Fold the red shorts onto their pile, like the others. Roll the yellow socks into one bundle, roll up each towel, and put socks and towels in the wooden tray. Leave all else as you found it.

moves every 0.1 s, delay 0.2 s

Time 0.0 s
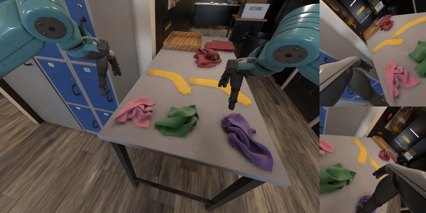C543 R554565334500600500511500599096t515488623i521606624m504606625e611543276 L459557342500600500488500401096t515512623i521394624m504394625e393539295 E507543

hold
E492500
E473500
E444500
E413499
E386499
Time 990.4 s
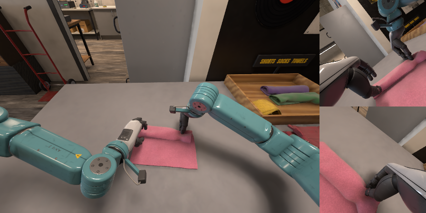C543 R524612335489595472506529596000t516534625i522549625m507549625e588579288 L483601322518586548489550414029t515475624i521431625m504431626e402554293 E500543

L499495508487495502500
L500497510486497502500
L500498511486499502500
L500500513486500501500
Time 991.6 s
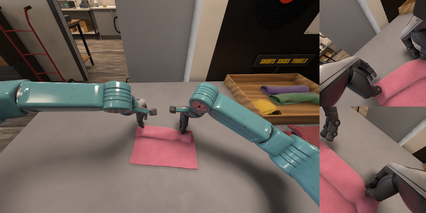C543 R524612335489595472506529596000t516534625i522549625m507549625e588579288 L482600337509599492495493400029t515475624i521431625m504431626e406542296 E500543

hold
hold
hold
L500502500
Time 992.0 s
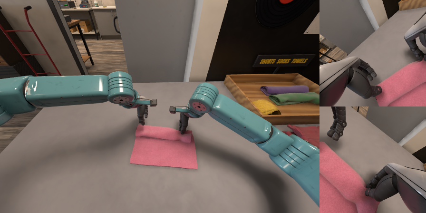C543 R524613335489595472506529596000t516534625i522549625m507549625e588579288 L482601340509599485495486401029t515475624i521431625m504431626e408542297 E500543

L500505501500501500500
L500508501
L500510501500501500500
L500512500
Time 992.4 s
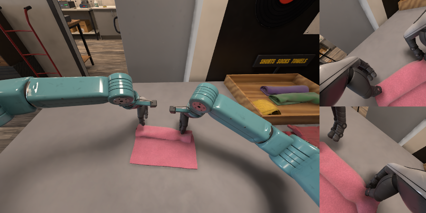C543 R524613335489595472506529596000t516534625i522549625m507549625e588579288 L482602340509599485494486401029t515475624i521431625m504431626e408542297 E500543

L500512500500501500500
L500511500
L500511500
L500511500502500500500
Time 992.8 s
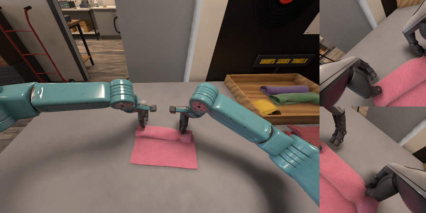C543 R524613335489595472506529596000t516534625i522549625m507549625e588579288 L482607340509599485493486401029t515475624i521431625m504431626e408546297 E500543

L500511500
L499509499502500500500
L500507499502500500500
hold
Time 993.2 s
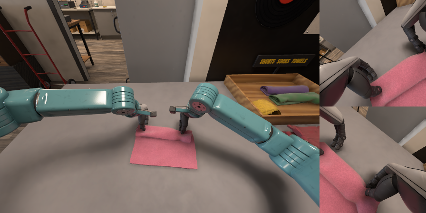C543 R524613335489595472506529596000t516534625i522549625m507549625e588579288 L482612340509599488493488401029t515475624i521431625m504431626e408548297 E500543

hold
hold
L500503500498500500500t500494500i500504500m500506500
L500503500495500501500
L500502499494500501500i500504500m500506500
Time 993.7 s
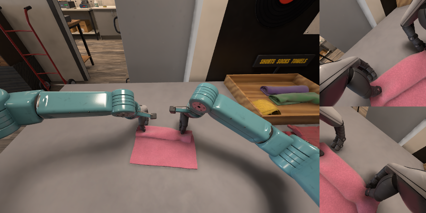C543 R524613335489595472506529596000t516534625i522549625m507549625e588579288 L482612340509599489493489401029t515475624i521431625m504431626e408549297 E500543

L500502500494500501500t500494500i500504500m500506500e504496502
L500502500494500500500i500504500m500506500
L500502500494500500500t500494499i500505500m500506499
L500502499493500501500t500493499i500505500m500507499
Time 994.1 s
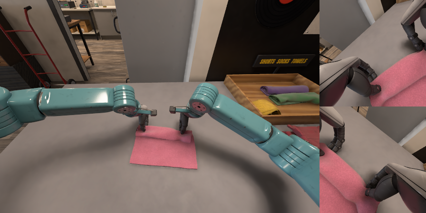C543 R524613335489595472506529596000t516534625i522549625m507549625e588579288 L482612339508598481493481402019t515471625i521436625m504438626e409548298 E500543

L500502499494500501500t500497499i500505500m500507499
L500502499496500500500t500498499i500505500m500507499
Li500506500m500502499
Li500506500
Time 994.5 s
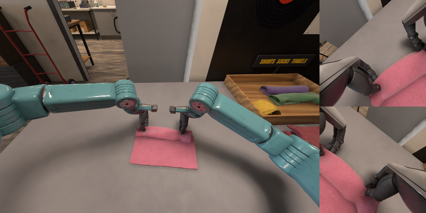C543 R524613335489595472506529596000t516534625i522549625m507549625e588579288 L482612339507595471493472404013t515470625i521442626m504443627e411547299 E500543

Lt500497499i500507499
Li500508499
Lt500496499i499504499m501503499
Lt501484496i498509496m501506497
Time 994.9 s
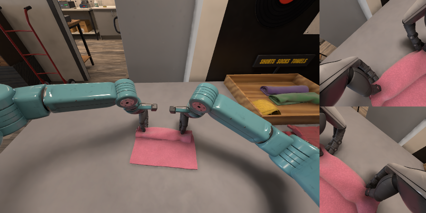C543 R524613335489595472506529596000t516534625i522549625m507549625e588579288 L482613339508595470493471405012t515472625i522447626m504443626e411548299 E500543

Lt503472490i498515492m501511495
Lt504465485i498519489m500512494
R500499500501500500500 L499499500501500500500
R500496500503500500500 L499495500504500500500t504469487i500520490
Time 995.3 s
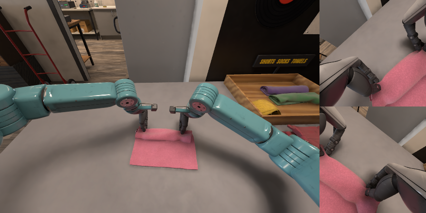C543 R524613335489595472506529596000t516534625i522549625m507549625e588579288 L482613339508595470493471405003t515468624i520452625m505448624e411548299 E500543

R501492500507500500500 L500491501507500500500
R501487501510500500500 L500487501510500499500t503469486i498522489m501506497
R501485502513499500500 L500485502513500499500t503469486i497523489m501507497
R500486503514498499500 L499486503515500499500
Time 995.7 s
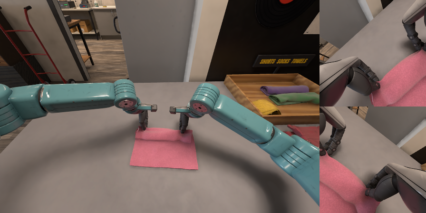C543 R524610335489597479505522597000t516534625i522549625m507549625e590579287 L482610339508597477493478403000t516465624i521450625m503451623e409546298 E500543

R500488504515498499500e509497498 L499488503515501499500t503468486i497523488e493495497
R500489506515497500500m497490494 L500490504515501499500i497523488m502508497
R501490507515496500500 L500491505515501499500
R501492506515496500500 L500492505515501499500t503468485
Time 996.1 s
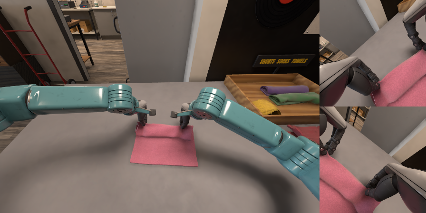C543 R524605337490599497504503600000t516535625i522550625m508549625e593578286 L482605341509600496493497400000t516465624i522451625m503452623e406545296 E500543

R500494507515497500500t504534485m502490495 L500493505514501499500m500508495
R501495509514497500500 L500494507514501499500
R501495510514497500500 L499495508515501498500
R501495511515497501500t503534484m501490494 L499496509515501498500e496507497
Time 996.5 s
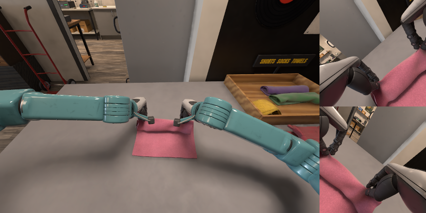C543 R524601341490598519498481598000t516535624i522550626m503548625e596579283 L482601344511598518491519402000t516464624i521450625m506452624e404546295 E500543

R500497509515497501500 L500498507515502499500e497508498
R500499506515497501500 L500498506515502499500e497511497
R501500503515497501500 L499500503515501498500e497514496
R501500500515497502500 L499501500515501498500
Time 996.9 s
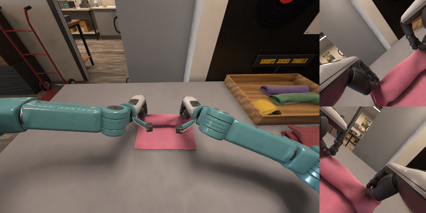C543 R524598346488590542494457590000t516535625i522550626m503548625e600581279 L482598348514590541489543410000t516464624i521450626m506452624e402551294 E500543

R501502498515497502500 L500502497515502498500
R501502498515496502500i496475487 L499501497515502498500
R500502497513496502500e508506486 L499501497513502498500
R501502497510497501500 L500502497510502498500
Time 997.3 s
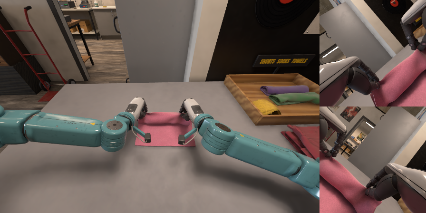C543 R524598347483578560491438578000t516535624i522551626m503548625e604586272 L482598349518578560489562422000t516464624i521450626m506452624e400558291 E500543

R501501498507499501500 L500501498507501499500
hold
R500500500
hold
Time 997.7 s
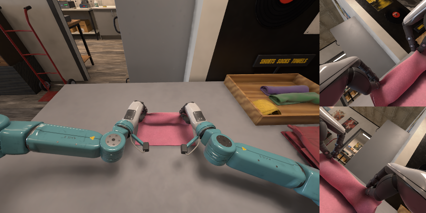C543 R524598346480569569490428569000t516535624i522551626m503548625e605587268 L482598348521569569489572431000t516464624i521450626m506452624e400561290 E500543

hold
R500501497501498500500 L500501497
R500501494502497500500 L500502494502501500500
R500502490502497500500 L500503491502502499500e497501498
R500503488502496500500 L500503489502503499500
